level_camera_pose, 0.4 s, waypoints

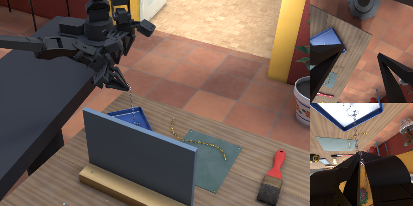R -88 695 1033, 74 67 0, -4 5 100, 4. L -111 680 1195, -2 100 -3, 34 3 94, 66. Camera 850, 0 59 81, 100 0 0
R478674508574567500496505600004 L472670549498600497534503594066

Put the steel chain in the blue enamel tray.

R477690511568574499495505600000
